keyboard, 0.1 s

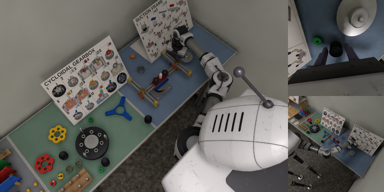R 193 1191 843, -6 99 -11, 91 1 -41, 54. Base. Camera 1227, 1 89 45, 100 -1 0

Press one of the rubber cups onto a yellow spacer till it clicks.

> d1 r10 w1
